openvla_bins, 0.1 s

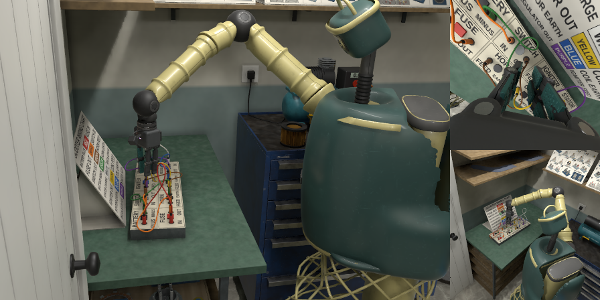R -264 63 1578, -4 92 38, -68 -30 67, 22. Base. Camera 813, 4 -92 -38

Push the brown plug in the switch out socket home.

128 132 131 128 128 128 50 128 128 128
